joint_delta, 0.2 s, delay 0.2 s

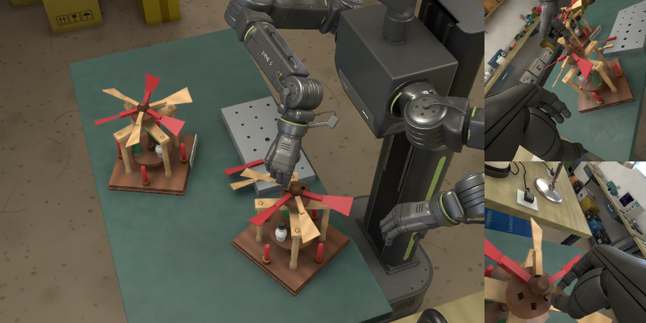R joints 113 -3 -93 96 81 -63 58, 398 204 240, 1 -3 -100, 66 75 -2, 2, tips 13 28 104, 14 47 106, 5 38 52, -9 36 47, -18 35 43. L joints 72 137 -60 128 136 -67 -44, 236 422 262, 0 0 -100, -82 58 0, 36, tips 12 -15 104, 18 -63 105, 3 -64 105, -10 -64 102, -23 -66 92. Torso joints 663. Base. Camera 739 935 1233, -21 -62 -75, -94 33 -1

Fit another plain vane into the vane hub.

R501503495512481503524498t501509497i501490496m500500500r500499500l500500500 L500500500500500500500501t500500500i500500500m500500500r500499500 B500500500
